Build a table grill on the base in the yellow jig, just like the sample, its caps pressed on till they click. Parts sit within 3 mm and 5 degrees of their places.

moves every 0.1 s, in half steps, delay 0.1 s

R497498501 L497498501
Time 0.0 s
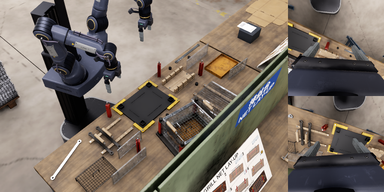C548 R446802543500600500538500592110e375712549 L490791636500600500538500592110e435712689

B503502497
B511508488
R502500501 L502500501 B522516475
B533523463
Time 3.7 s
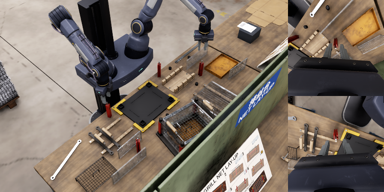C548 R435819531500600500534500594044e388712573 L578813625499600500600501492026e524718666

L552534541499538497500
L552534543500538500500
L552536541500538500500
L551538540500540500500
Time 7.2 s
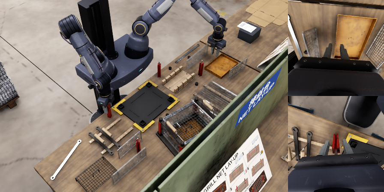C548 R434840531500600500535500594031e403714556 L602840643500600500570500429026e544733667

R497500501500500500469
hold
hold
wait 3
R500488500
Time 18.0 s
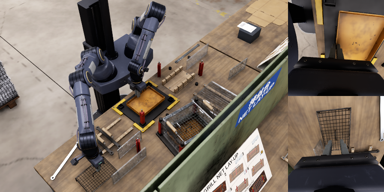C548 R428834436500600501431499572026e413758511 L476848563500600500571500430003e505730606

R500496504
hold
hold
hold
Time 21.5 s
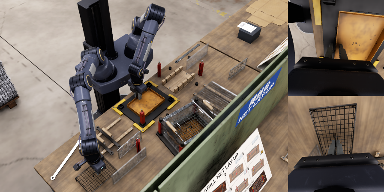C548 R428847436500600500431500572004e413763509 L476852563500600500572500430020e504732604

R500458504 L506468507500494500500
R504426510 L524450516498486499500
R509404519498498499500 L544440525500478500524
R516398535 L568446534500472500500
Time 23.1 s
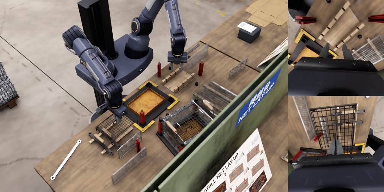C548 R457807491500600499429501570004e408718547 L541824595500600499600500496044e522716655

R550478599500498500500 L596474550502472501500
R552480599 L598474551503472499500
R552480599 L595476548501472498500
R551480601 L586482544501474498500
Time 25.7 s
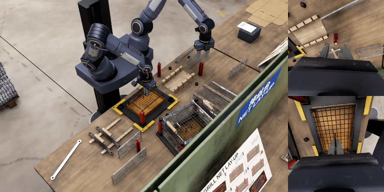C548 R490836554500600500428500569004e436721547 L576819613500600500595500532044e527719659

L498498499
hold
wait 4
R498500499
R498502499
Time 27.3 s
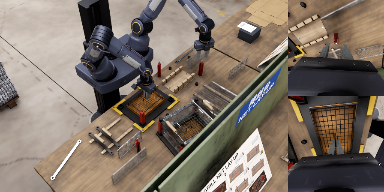C548 R490842553500600500428500569004e440724546 L576819613500600500595500532044e527719659

hold
R497500501500502500500
L497500501
hold
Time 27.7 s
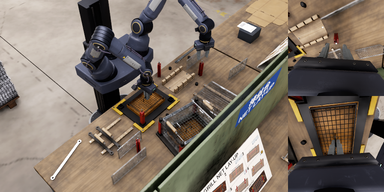C548 R490843553500600500428500569004e440724545 L576819613500600500595500532044e527719659

hold
L497500501500496500500
L499502502500490500500
L499514502500482500500
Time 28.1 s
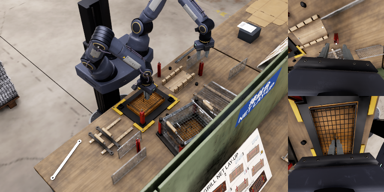C548 R490843553500600500428500570004e440724545 L576819613500600500594500534044e527719659

L500528500500480500500
L497550501500484500500
L497566501500490500500
L497572501500494500500
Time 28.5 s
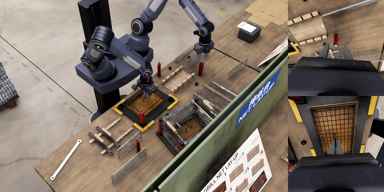C548 R490843553500600500428500570004e440724545 L576828613500600500589500545044e531722654

L500562500
L497542501
L497524501
hold
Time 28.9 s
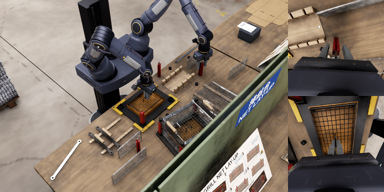C548 R490843553500600500428500570004e440724545 L576840613500600500588500547044e536726651

hold
L497498501
R498502499500500500518 L497498501500500500460
L498498499500500500460
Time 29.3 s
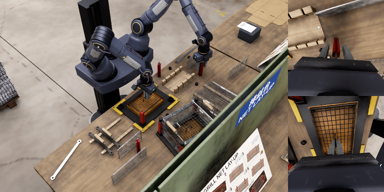C548 R490843553500600500428500570004e440724545 L576841613500600500588500547044e536726651

L498498499498500499460
L498498499498500499465
L499498502500500500500
R499498502
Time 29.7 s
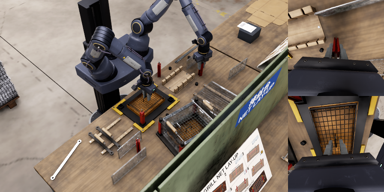C548 R490844553500600500428500570022e441724545 L576841613500600500588500547020e536726651

L497498501
hold
hold
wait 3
R497488501500502500500 L498484499
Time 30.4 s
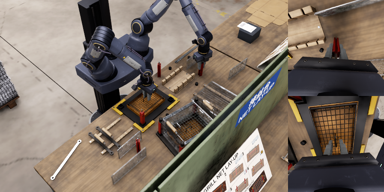C548 R490843553500600500428500570022e441724545 L576841613500600500588500547020e536726651

R497474501500508500500 L496466498500498500500
R497456497501518498500 L489442491500496500500
R496446494501526498500 L480426481500492500500
R495446491500532500500 L463424463500488500500
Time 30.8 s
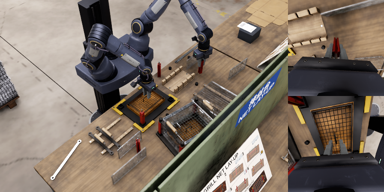C548 R490835553501600500437500578022e434721548 L574830611500600500587500550020e531722654

R496448488500536500500 L449436446500488500500
R497454481500538500500 L435462432500488500500
R497458477500538500522 L427480425500488500500
R494462472500538500500 L422496421500488500500
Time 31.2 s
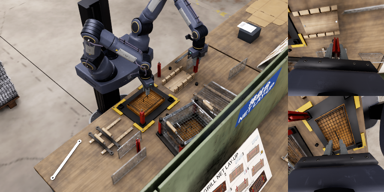C548 R489825549501600500461500592022e428717551 L561821597500600500582500557020e524718651

R494466467500540500500 L421502418500490500500
R492472462500540500500 L419506417500490500500
R491474458500538500500 L419506417500490500500
R491480453500538500500 L421506418499490502500
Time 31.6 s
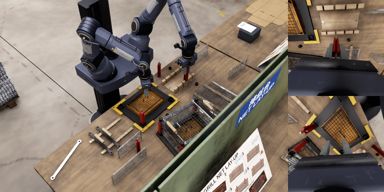C548 R488819541501600500489500599044e424716552 L545822579500600501577499564020e521719639

R490484451500538500500 L423506419499490502500
R490488444500538500500 L427512425498490499500
R490490440500538500500 L431518431498490499500
R490494440499538502500 L450526449500492500500
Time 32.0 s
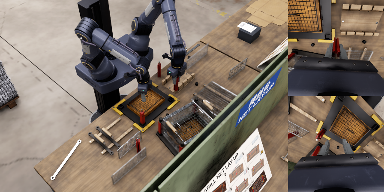C548 R486816528501600501518499598044e423716551 L529825562500600500572500570020e516722625

R490494440499538502500 L468532467500494500500
R490494440500538500500 L486526486
R490494440498538499500 L494516498
R491494442498536499500 L498506504
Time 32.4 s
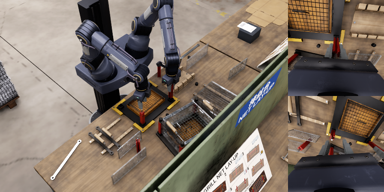C548 R484815515500600500545500589044e424718548 L525831557500600500570500572020e515725619

R490494440500538500500
R489494437500540500500
R490494440500538500500
R490494440500538500500
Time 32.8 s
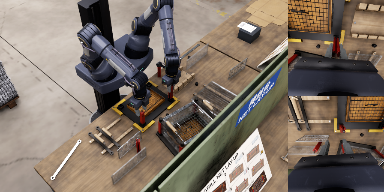C548 R482814501500600501569499573044e427720545 L525831557500600500570500571020e515725619

R490494440498538499500
R490494440498538499500
R490492440500538500500 L499498502
R490492440500538500500
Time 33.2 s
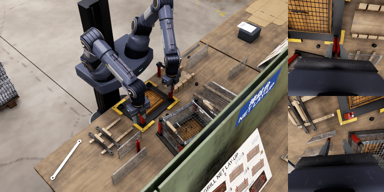C548 R480813488500600500587499550044e430724540 L525831557500600500570500571020e515725619

R493494439500538500500
R491496442499536502500
R490500444499536502500
R492514456498534499500
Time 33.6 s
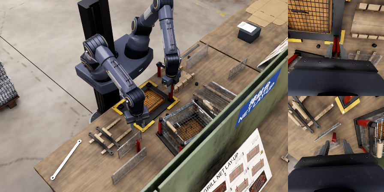C548 R479812474500600501597500524044e435730535 L525831557500600500570500571020e515725619

R495526470498530499500
R497528486498520499500
R499526497500510500500
R499514502500504500500
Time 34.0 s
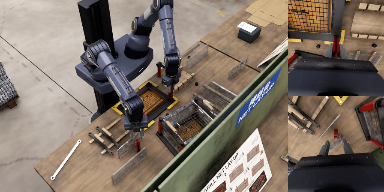C548 R478818470500600500600500509044e437733532 L525831557500600500570500571020e515725619

hold
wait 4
R500498504 L501498503
hold
L500498504
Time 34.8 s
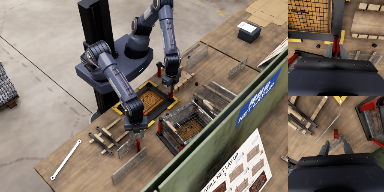C548 R478819470500600500600500508044e437734532 L525831557500600500570500571020e515725619

hold
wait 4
L501500503
L501504503
L499506502498500499500
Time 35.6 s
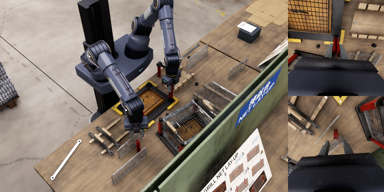C548 R478819470500600500600500508044e437734532 L525831557500600500570500571020e515725619

L499510502
L499512502
L501512503
L501510503
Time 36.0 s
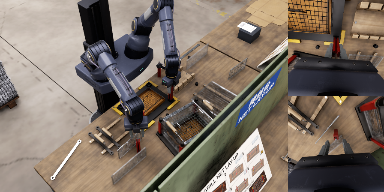C548 R478819470500600500600500508044e437734532 L525834557500600500570500571020e515725618

L499506502
L499502502
hold
hold
R500508504498502499500 L499504502
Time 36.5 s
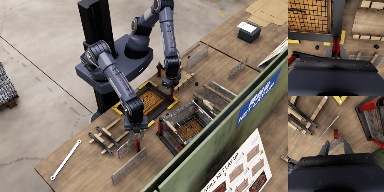C548 R478819470500600500600500508044e437734532 L525835557500600500570500571020e515726617

R500522504 L499508502
R501544503500502500500 L500510504
R498566504 L501508503
R499574502 L499504502
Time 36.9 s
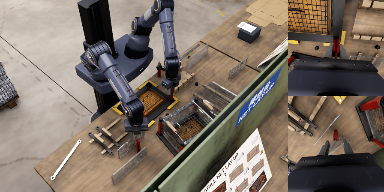C548 R478826470500600500600500507044e439736530 L525837557500600500570500571020e516727616

R499568502
R501548503
R499526502
R499510502
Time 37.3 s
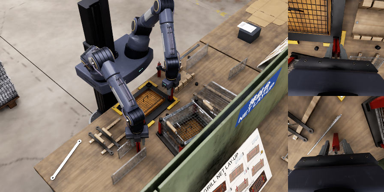C548 R478839470500600500600500507044e441741527 L525838557501600500570500571020e515727616

hold
hold
R501496503500500500460 L499500502500500500516
R501498503500500500460
R499498502498500499460
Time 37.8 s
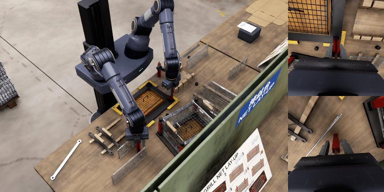C548 R478840470500600500600500507044e441741527 L525838557501600500570500571020e515727616

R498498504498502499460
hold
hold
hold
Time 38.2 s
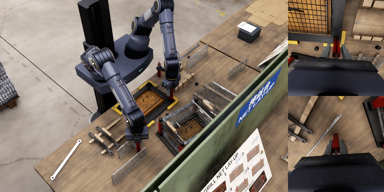C548 R478840470501600500600499506020e441741527 L525838557501600500570500571036e515727616

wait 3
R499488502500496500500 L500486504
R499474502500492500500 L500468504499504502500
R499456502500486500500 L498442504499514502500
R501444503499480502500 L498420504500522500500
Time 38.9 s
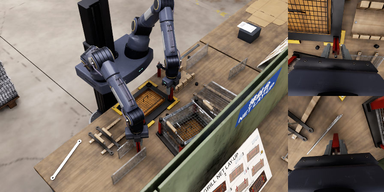C548 R478836470501600500599499512021e439739528 L525831558500600500573500568036e515725620

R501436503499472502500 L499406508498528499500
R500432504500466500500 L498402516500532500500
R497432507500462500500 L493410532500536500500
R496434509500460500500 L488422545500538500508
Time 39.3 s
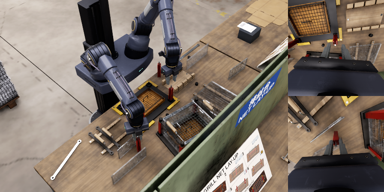C548 R478822471500600500594500535020e436734531 L524811561500600499587501549036e514718632

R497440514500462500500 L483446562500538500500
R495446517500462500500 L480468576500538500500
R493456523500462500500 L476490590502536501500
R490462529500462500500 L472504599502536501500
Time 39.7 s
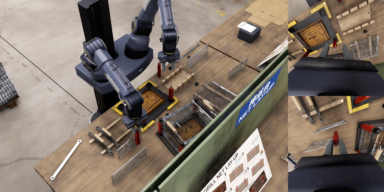C548 R477811474500600500579500561020e431729534 L520803576500600499597501523044e513713649

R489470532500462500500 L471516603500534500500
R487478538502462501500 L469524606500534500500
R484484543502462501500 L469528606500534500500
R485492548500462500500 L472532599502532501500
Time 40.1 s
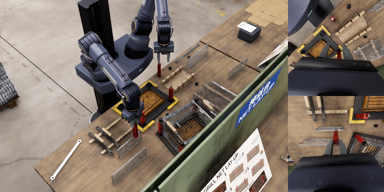C548 R474806481500600500559500581020e425724538 L514808598500600499600500497044e509711667

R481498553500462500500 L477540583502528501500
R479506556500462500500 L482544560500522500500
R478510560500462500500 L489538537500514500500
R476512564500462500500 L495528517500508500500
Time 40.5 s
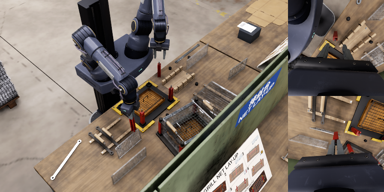C548 R470807493500600500533500594006e418719544 L510817612499600499598500480044e506711675

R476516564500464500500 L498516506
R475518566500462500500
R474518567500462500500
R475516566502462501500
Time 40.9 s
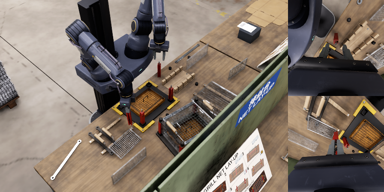C548 R465811507500600500506500600006e410716550 L510819612499600499598501479044e507711674

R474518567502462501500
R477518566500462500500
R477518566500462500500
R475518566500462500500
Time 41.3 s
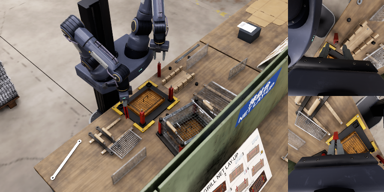C548 R460816521500600500477500597006e404714556 L510819612499600499598501479044e507711674

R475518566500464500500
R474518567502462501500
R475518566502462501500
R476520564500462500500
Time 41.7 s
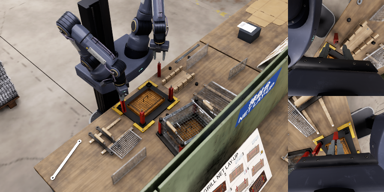C548 R455820533500600500454500589006e401713560 L510819612499600499598501479044e507711674

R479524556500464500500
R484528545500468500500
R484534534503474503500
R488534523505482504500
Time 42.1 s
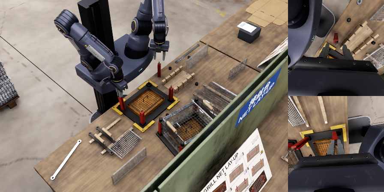C548 R452826544502600498431503572008e398712563 L510819612499600499598501479044e507711674

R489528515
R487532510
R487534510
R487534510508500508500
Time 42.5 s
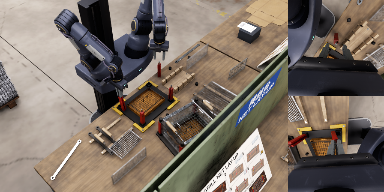C548 R452826544503600496428505570008e398712563 L510819613499600499598500479044e507711673

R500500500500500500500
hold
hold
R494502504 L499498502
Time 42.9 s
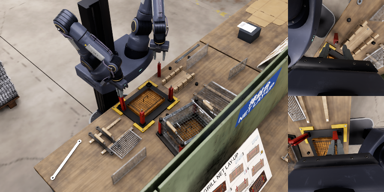C548 R453826544505600495428507569007e396712564 L510819612499600499598501479044e507712674

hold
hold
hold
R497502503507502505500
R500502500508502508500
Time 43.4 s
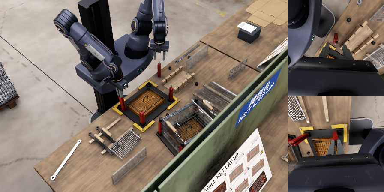C548 R453826544505600495428507569007e397712564 L510819612499600499598501479044e507711674

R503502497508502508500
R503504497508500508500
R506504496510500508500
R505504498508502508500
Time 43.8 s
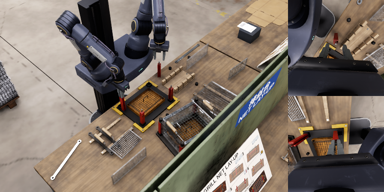C548 R454826543502600499428502569006e399712561 L510819612499600499598501479044e507711674

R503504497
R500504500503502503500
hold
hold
